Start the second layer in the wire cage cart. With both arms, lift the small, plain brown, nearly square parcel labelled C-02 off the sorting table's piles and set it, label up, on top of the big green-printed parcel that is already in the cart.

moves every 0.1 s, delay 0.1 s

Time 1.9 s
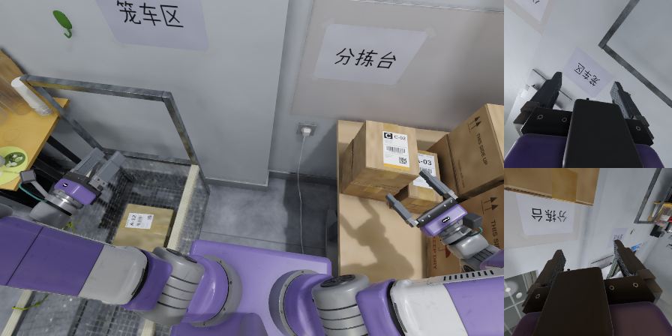C563 R603652316451507587420535452094e607579251 L415638332544507590418544537094e420566266

hold
R500500501499500498500 L503498502500502500500
R501499501498499495500 L509496505500506501500
R502498502497499492500 L515493508501510502500
R503498504496499489500 L520491511501514503500
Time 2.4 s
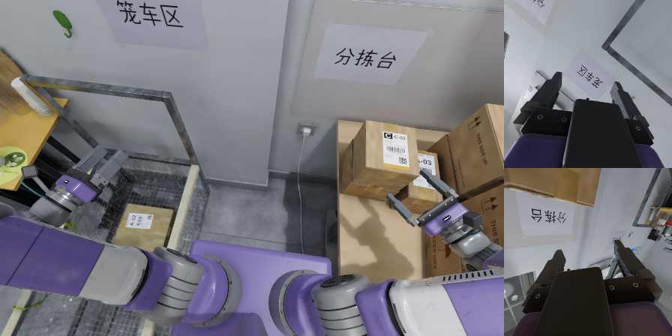C563 R604652316451513586423539450094e605577250 L419636333551507586421543544094e421566267

R503498505495498487500 L524489512501517503500
R504498505494497486500 L527488512502518503500
R504498504494496486500 L528488511502518504500
R505498504495496485500 L527488510502518504500
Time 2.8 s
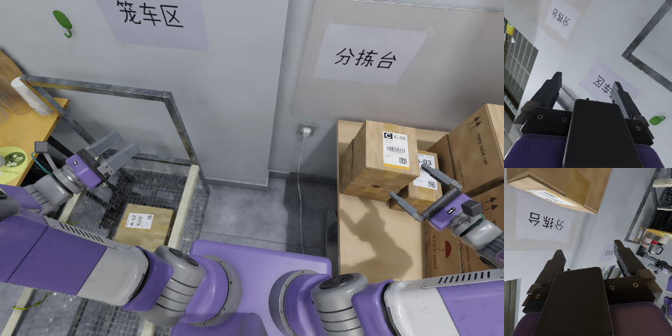C563 R605651318451527583432548444094e600572250 L429632338569508572431538562094e422566268

R504499505495496486500 L527489509502518505500
R504499505495495487500 L527490508503518505500
R504498505496494487500 L527491507503518505500
R504498504496494487500 L527491507503518505500
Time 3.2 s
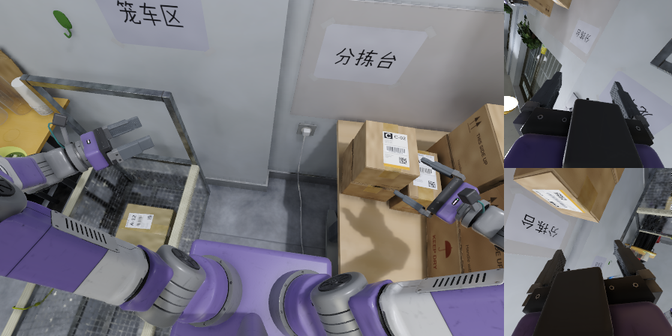C563 R607650320453544577447556436094e594568249 L441627342585511551448531580094e423566271

R504498504496494487500 L527492506503518505500
R504499505496494488500 L526493506504517505500
R505499505497493489500 L526494505504517505500
R505499505497493489500 L526495505505517506500
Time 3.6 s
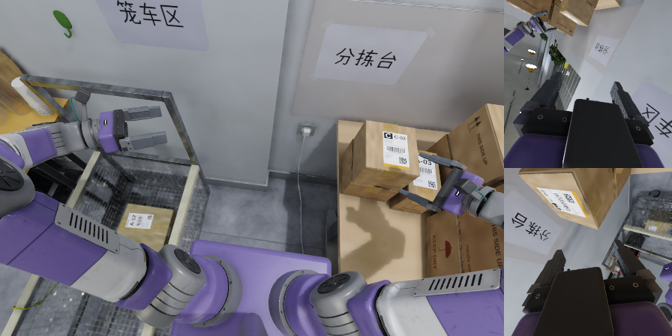C563 R609650322455557569465560428094e591566248 L452624344595516528469523592094e423567275

R504499505498492489500 L526496505505517506500
R504499505498492489500 L525497505505517506500
R505499505498492490500 L525499505506517506500
R505499505499492491500 L525500505506516507500
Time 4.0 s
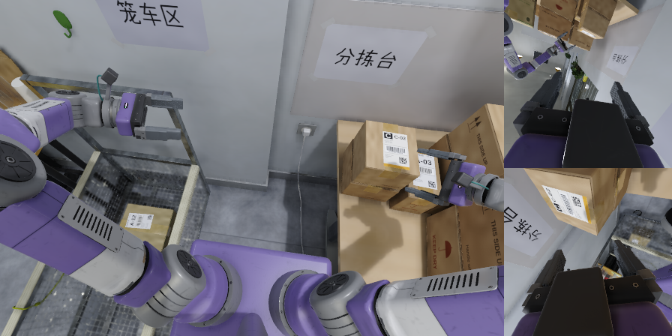C563 R611649324458567561486562423094e590566249 L465622346597525501496513599094e423569283

R504499505500491492500 L525502505507516507500
R505499506500491492500 L525503506507516507500
R505500506500491492500 L525504507508515507500
R504500506500491492500 L526505507508515507500
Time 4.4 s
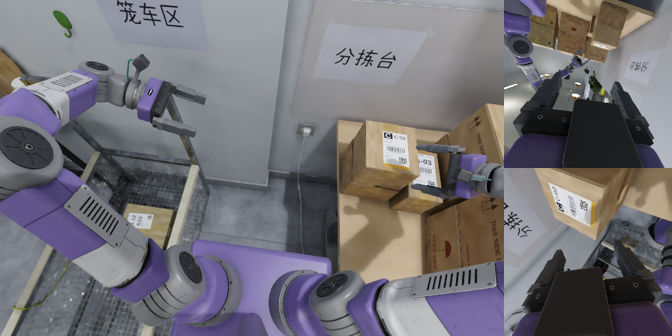C563 R613649326458572555505562422094e591566251 L476623349591536481519503598094e425572291

R504500505500491492500 L527506507509515507500
R504500506501491493500 L526508508509514507500
R505500506501491494500 L527509509510514507500
R505500506502490494500 L528510510511514506500
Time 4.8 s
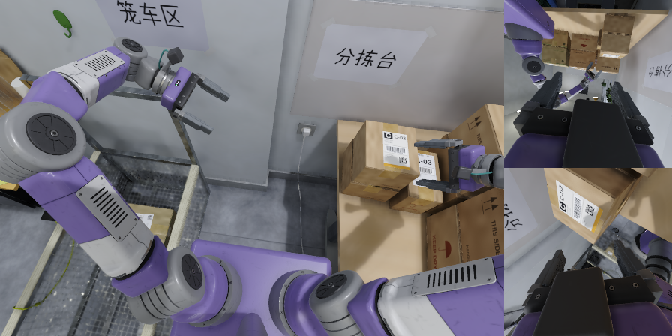C563 R615649329459576550522561424094e593568254 L488627352581549468541493591094e430575300

R504501506502490494500 L529511510511514506500
R504501506502490494500 L530512510512513506500
R505501506502490494500 L531513511512513506500
R505501506502491494500 L532514512513513506500
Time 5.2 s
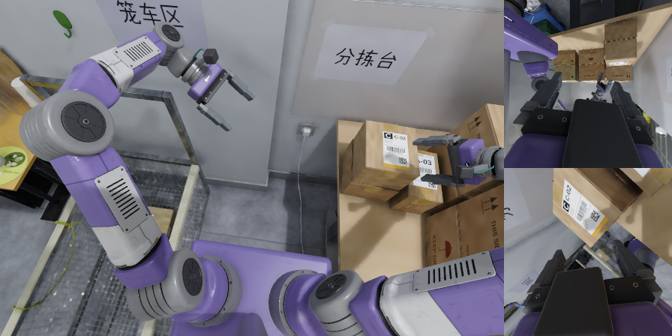C563 R617649331459578547537561430094e594569256 L499631356570560462557483580094e435578307

R504501506503491495500 L534514512514512505500e520510518
R504501506503490495500 L535514512514511504500
R504502506503490495500 L536514512514511504500
R504503507503490496500 L538514511515511503500
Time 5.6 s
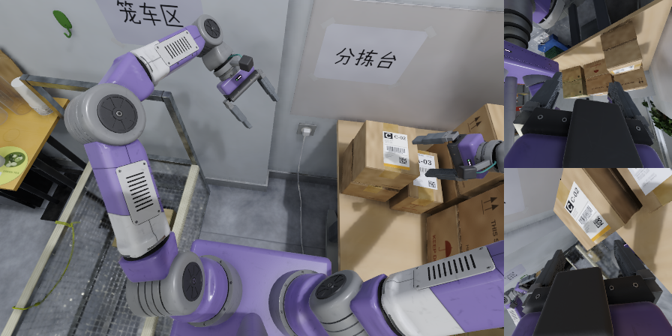C563 R619650334459580543553560440094e597572259 L516638362557574464574472561094e448584317

R505502506503490496500 L540515511515511503500
R504502506504490496500 L542515511515511502500
R504503506504490496500 L544514510516510501500
R504503506504490496500 L545513509516510501500
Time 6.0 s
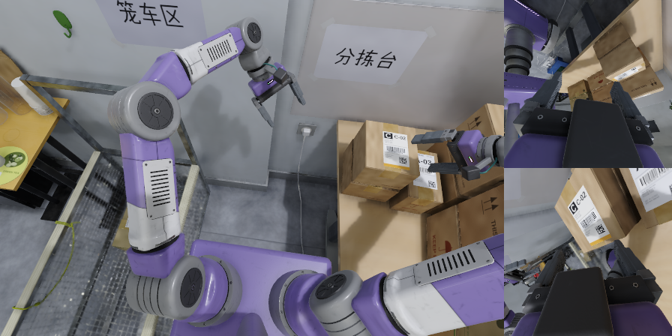C563 R621651337457580541565559452094e599575262 L534644366550583474584463540094e461587321

R504503506504490496500 L546513507516510500500
R504504506503490496500 L547513505516510499500
R504504506503490496500 L549511504516510499500
R504503506504490496500 L551510502516509498500
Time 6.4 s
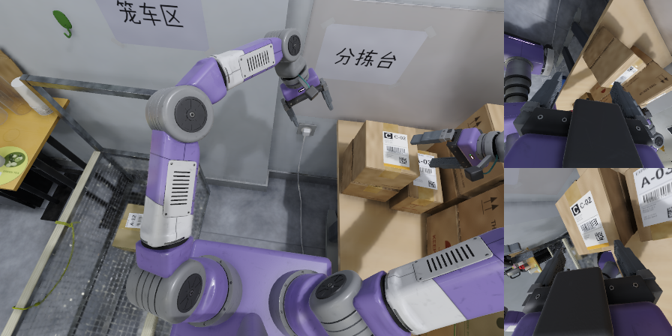C563 R623652339456581539574557464094e601577264 L552649368547587485588456520094e472590323

R504504506504490497500 L551510500517509497500
R504505506504490497500 L552509497517509497500
R504505506504490497500 L553508494516509496500
R504505505504490496500 L553507492515509496500
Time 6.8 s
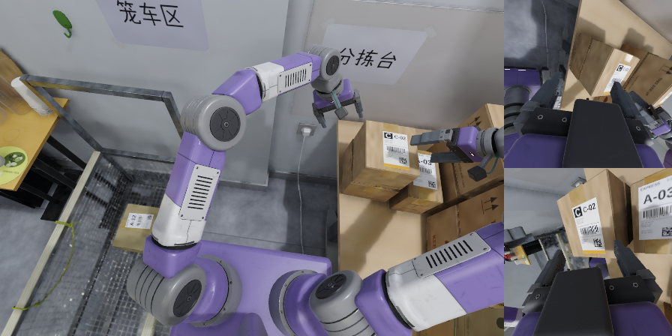C563 R624654342454581537581555480094e604581267 L575653367549587499587451496094e486593321

R503505505504491497500 L550506490514509496500
R503504505503491497500 L546504489513508495500
R503504503502493498500 L536503490511506495500
R501503503502495498500 L526502491508505497500
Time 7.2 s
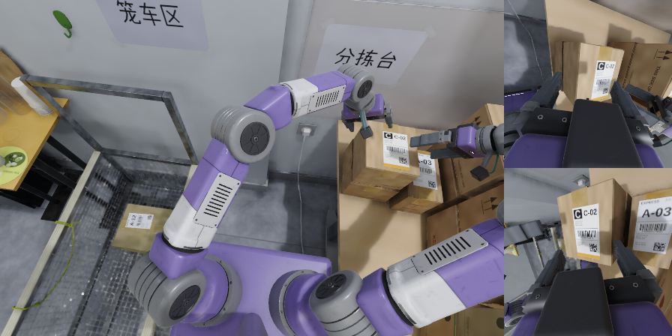C563 R626656344453581534585552495094e606585271 L597656362556582511581448473094e501598317

R501501501 L515501494505503498500
L506500498
R500500500500500500500
hold
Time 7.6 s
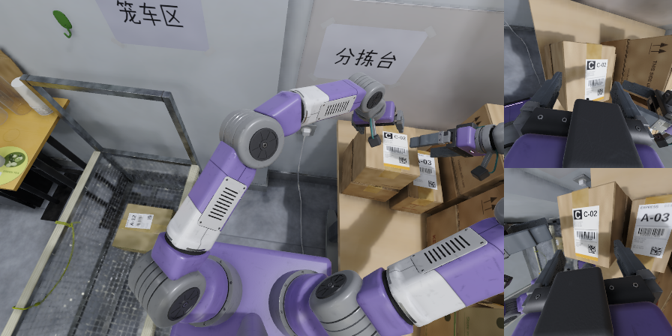C563 R626656345453581534586551498094e607586271 L601656361558580513579448468094e503598316

hold
R500507500 L500506499
R499516499 L500516499
R498524499 L502525499
R496528500 L505528499
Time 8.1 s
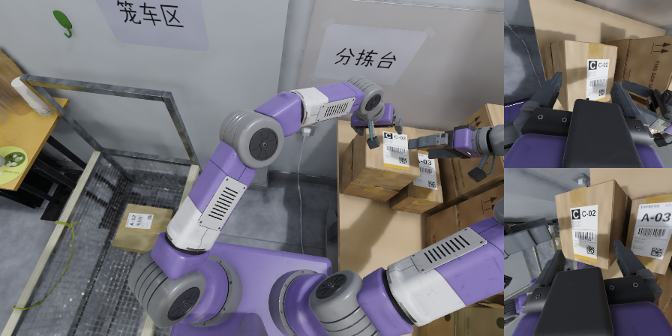C563 R626661344453581534586551498094e608587272 L601661361558580513579448469094e504600317

R493523501 L507522498
R491512501 L509513497
R490504502 L510504497
R490500503 L509501497
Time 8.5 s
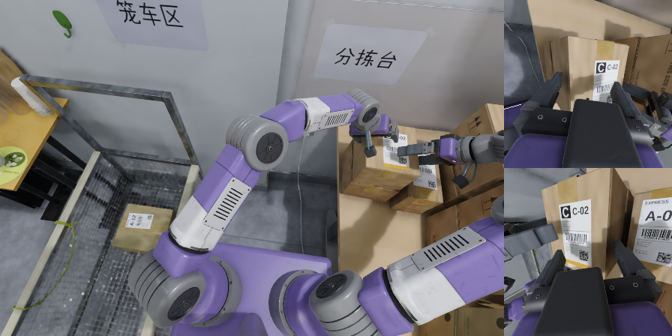C563 R623669345453581534586551498094e608589272 L604669360558580513579448468094e506604317

R492496503 L507496498
R491490503 L506490497
R490486502501498502500 L504485496
R488484501 L501482495e494492501
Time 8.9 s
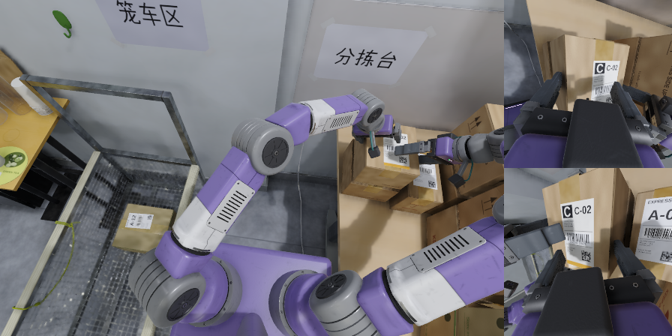C563 R622668345455582534587549496094e607586271 L605668360556582513580450468094e509605315

R489488502 L501486495
hold
L505497496
hold
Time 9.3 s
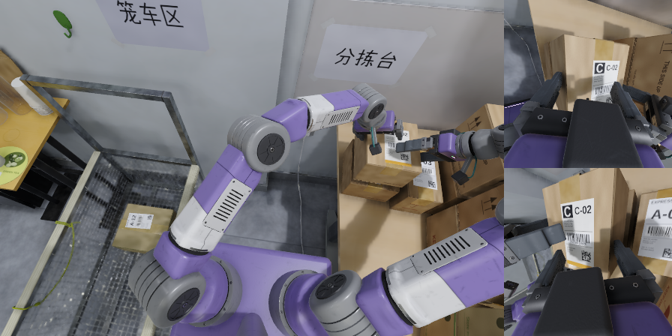C563 R620664345455582534587549497094e606584270 L604664360556582514580450468094e507602316

R493498502
hold
R487497501 L500494495
R478494500 L491492493499500498500
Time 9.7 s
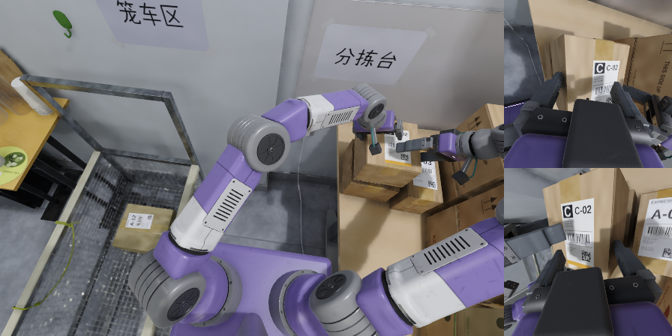C563 R620663345455582534587549497094e605584270 L604664360556582514580450468094e507602316

R466490499 L478489492499500499500
R455489498 L467488491
R447491498 L460490492
R442494499 L455494494
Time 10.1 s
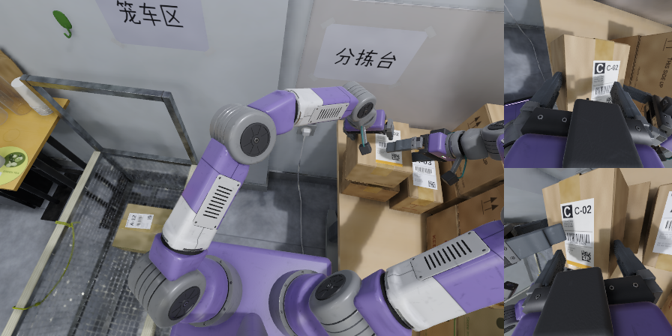C563 R610661343455582534587549496094e601578267 L594661358555582514581451468094e497593316

R440496501 L453495495
R440497502501497503500 L452496496
R440498503 L452496497499500497500
R440498503 L453497497
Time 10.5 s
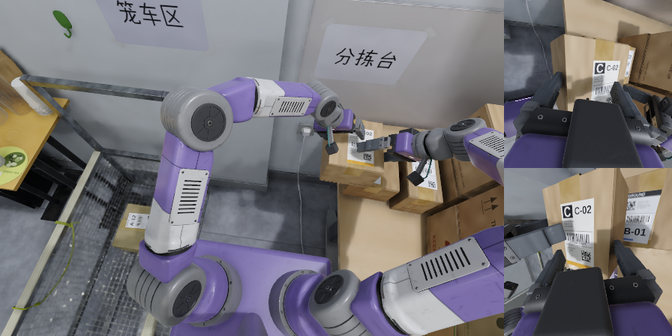C563 R588660343454582535587550497094e593571263 L571660358555582514581451469094e479583316

R440497503501497503500 L453497497499500498500
R440497503 L453497497
R441498503501497503500 L453497497499500497500e454496493
R440498502501497503500 L453498497e454499492
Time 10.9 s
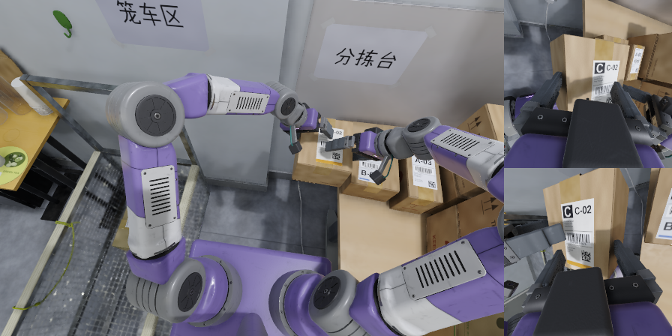C563 R565659344453582534586550498094e588567263 L549660358555582514581451469094e460578313

R440498502501497503500 L453498497499500498500e457499488
R440497501501497503500 L453498496
R440498500501497503500 L453499495499500498500
R440499500 L453500495
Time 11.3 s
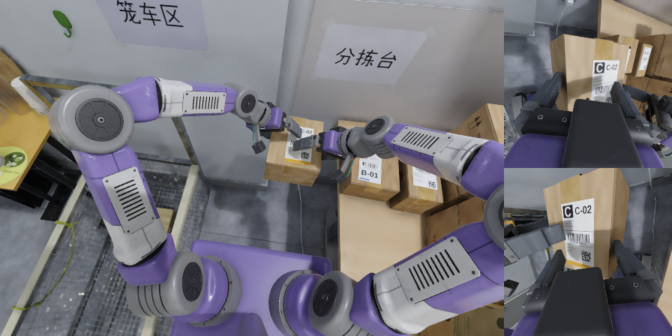C563 R543659344452581534586551499094e584566267 L526659359555582515582451470094e442576308

R440500500501497503500 L453500495
R441500500501497503500 L453501495499500498500
R441500499 L453502494
R441500499501497503500 L453503494499500498500
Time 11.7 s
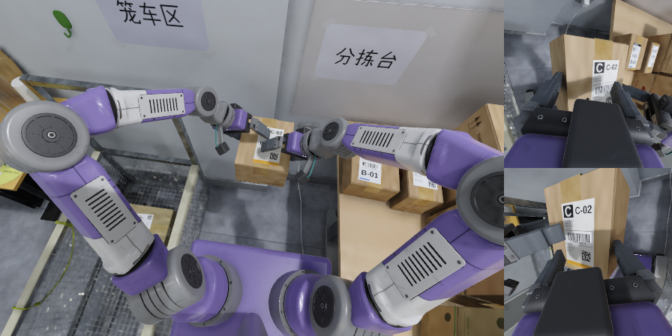C563 R520660344450580533585552500094e577565274 L503660358555582515582451471094e428576299

R443500499 L456503494
R448501499 L461502494499500498500
R457500499 L470501495e483504486
R467499499 L480501495499500498500
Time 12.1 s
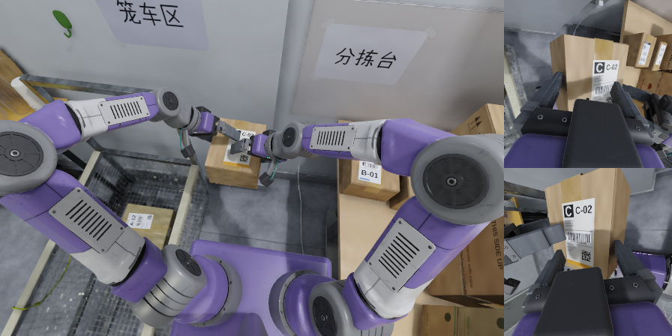C563 R497661343450580532585553501094e562565282 L480661357554582516582451471094e418576289

R478498500501498503500 L490501496
R487498501
hold
R494497502502498502500
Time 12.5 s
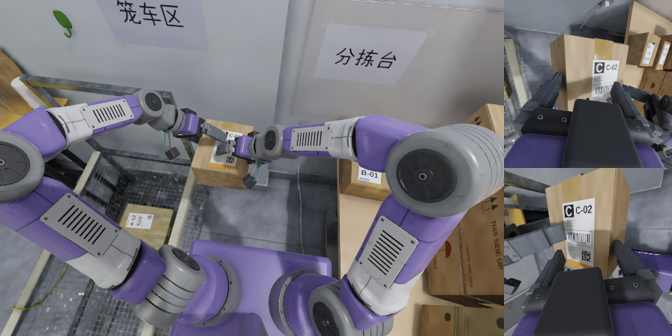C563 R491662342449580532584554501094e559565283 L474662357554583516583451472094e416577288

hold
R494499501 L506501497
R494504501e505509504 L507505497e498508501
R494510502e504516504 L507511497e498515501
R494515502e504521503 L506517497e498520501
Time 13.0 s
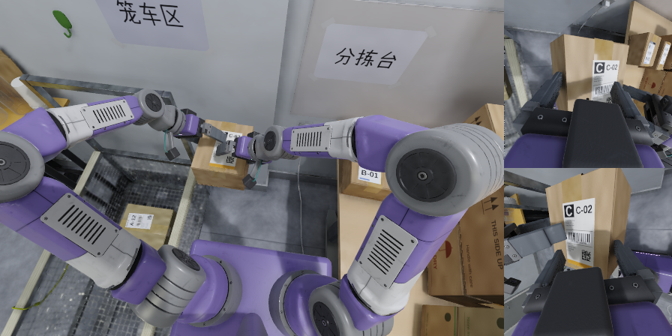C563 R491662342449580532584554502094e559565283 L474662357554583516583451472094e416577288

R494519502e504524505 L506521497e498523502
R494524501e504526508 L507525497e497526504
R494523501e504526507 L507525497e497525504
R493519501e504524505 L506522497e498523502
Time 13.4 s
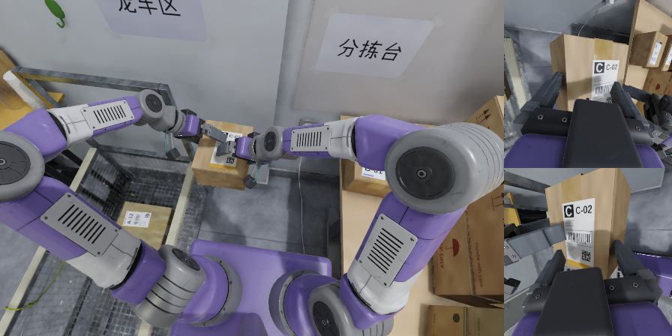C563 R491663343449580532584554502094e560566284 L474663357554583516583451472094e415577288

R494516501e504523503 L506518497e499521500
R494517502e503523503 L506518497e499522500
R494518502e503524503 L506519498e498523501
R494518502e504524504 L506520497e498523501
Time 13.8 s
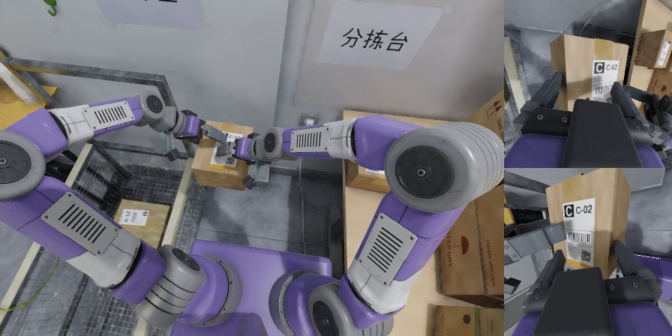C563 R491664343449580532584554501094e560566284 L474664357554582516583451472094e415577288

R494518501e504523504 L506520497e498523501
R494518501e504523504 L506520497e498522501
R494517501e504523503 L506519497e499522501
R494517502e504523503 L506519497e499522501
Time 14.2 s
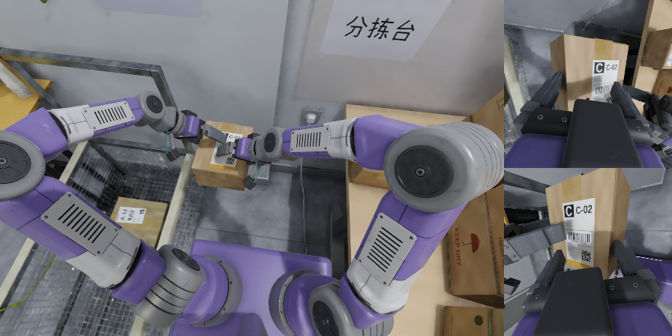C563 R491664342449580532584554502094e560566285 L474664357554582516583451472094e415578289

R494518502e503523504 L507520497e498523501
R494518502e503523504 L506519497e498522501
R494517501e504523503 L506519497e499522501
R494516501e504523503 L506518497e499522500
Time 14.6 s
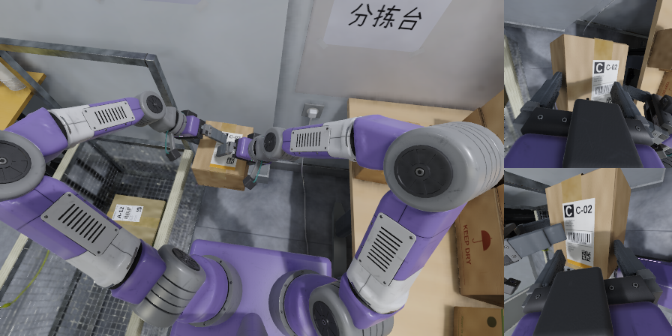C563 R491664343449580532584554501094e560566284 L474664357554583516583451472094e415578288

R494514501e504522501 L506516497e499521499
R494510502e503519499 L506511497e500518498
R494504502e503512500 L506506497e500511499
hold
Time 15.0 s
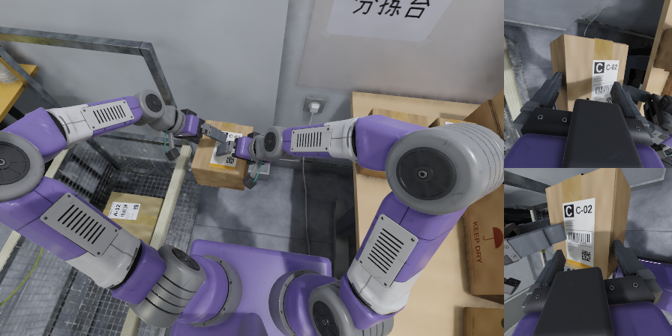C563 R491662342449580532584554501094e560565283 L474662357554582516583451472094e416577288

hold
hold
hold
L507499497
Le492507501
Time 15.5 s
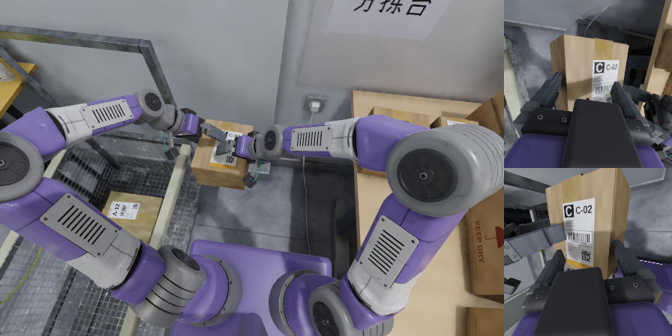C563 R491662343449580532584554502094e560565283 L474662357554583516583451472094e416577287

Le487511501
Le485513501
Le485514501
hold
